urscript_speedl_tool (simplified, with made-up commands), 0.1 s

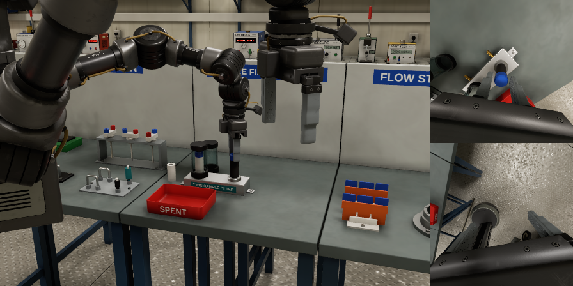R 107 191 677, 0 100 0, 36 0 -93, 110. L 53 473 1337, 0 100 -1, 23 -1 -97, 36. Base. Camera 591, 0 31 95, 100 2 0

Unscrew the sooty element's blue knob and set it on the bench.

right: speedl(in_tool([0.000, 0.000, 0.000, 0.00, 0.00, 0.00]), a=5)
right: rq_move(0)
left: speedl(in_tool([-0.003, -0.002, 0.003, 0.00, -0.02, 2.22]), a=5)
left: rq_move(171)
set_base([0.000, 0.000, 0.00])
